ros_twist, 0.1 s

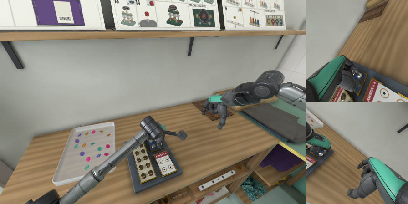R 490 -288 201, 0 -1 -100, 97 26 0, 49, tips 15 3 125, 15 91 125, 6 43 74, -10 40 66, -22 39 60. L 518 -88 43, 0 0 -100, -94 34 0, 8, tips 15 -30 124, 16 -62 125, 6 -43 72, -10 -40 64, -21 -39 58. Base. Head -6 26. Camera 145 -10 521, 83 -9 -54, -10 -99 1

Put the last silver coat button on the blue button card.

right_twist: {linear: {x: 0.000, y: 0.000, z: 0.000}, angular: {x: 0.00, y: 0.00, z: 0.00}}
right_gripper: {position: 0.050}
right_thumb: {thumb_x: 0.000, thumb_y: 0.000, thumb_z: 0.000}
right_index: {index_x: 0.000, index_y: 0.000, index_z: 0.000}
right_middle: {middle_x: 0.000, middle_y: 0.000, middle_z: 0.000}
right_ring: {ring_x: 0.000, ring_y: 0.000, ring_z: 0.000}
right_little: {little_x: 0.000, little_y: 0.000, little_z: 0.000}
left_twist: {linear: {x: 0.000, y: 0.000, z: 0.000}, angular: {x: -0.02, y: -0.03, z: 0.00}}
left_gripper: {position: 0.005}
left_thumb: {thumb_x: 0.000, thumb_y: 0.000, thumb_z: 0.000}
left_index: {index_x: 0.000, index_y: 0.000, index_z: 0.000}
left_middle: {middle_x: 0.000, middle_y: 0.000, middle_z: 0.000}
left_ring: {ring_x: 0.000, ring_y: 0.000, ring_z: 0.000}
left_little: {little_x: 0.000, little_y: 0.000, little_z: 0.000}
cmd_vel: {linear: {x: 0.000, y: 0.000}, angular: {z: 0.00}}
head: {pan: 0.00, tilt: 0.00}
